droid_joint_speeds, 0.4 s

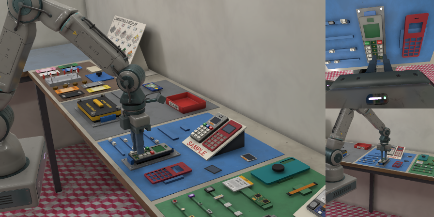R joints 1 22 -17 114 9 45 -41, 490 -119 55, 0 0 -100, 30 -95 0, 18. Torso joints 410. Base. Camera 404 -1283 631, 13 92 -36, 98 -17 -7

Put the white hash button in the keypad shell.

[-0.35, -0.40, 0.04, 0.22, -0.18, 0.15, 0.49, 0.84, 0.000, 0.000, 0.000, 0.000]
